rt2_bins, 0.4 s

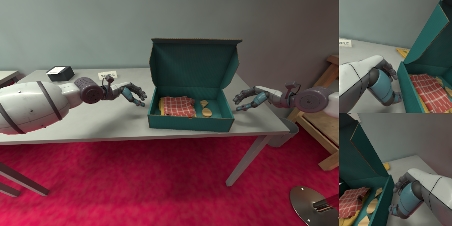R 730 -393 86, 20 70 -68, 96 -26 1, 42, tips 21 27 153, 30 89 154, 6 90 154. L 818 84 76, -4 -73 -69, -100 5 0, 43, tips 22 -26 153, 30 -89 155, 6 -91 154. Base. Head -5 42. Camera 248 -8 490, 74 -7 -67, -9 -100 0

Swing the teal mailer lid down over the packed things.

0 132 133 119 131 129 125 165 128 128 128 128 128 128 128 128 128 125 125 125 126 126 128 166 128 129 128 128 127 128 128 131 128 128 128 128 128 128
